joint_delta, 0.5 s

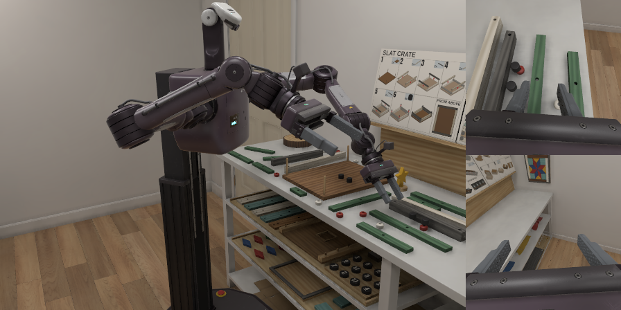R joints 128 86 -101 108 -57 -23 -66, 599 -466 422, 89 -19 -42, -21 -98 0, 110. L joints 95 33 -118 89 -22 -11 -72, 653 48 98, 57 -42 -71, -59 -81 0, 45. Torso joints 730. Base. Camera 778 -1310 668, -43 85 -30, 90 44 -4

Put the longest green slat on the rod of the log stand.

R501501501501499500500500 L462458497409526534479499 B500500500
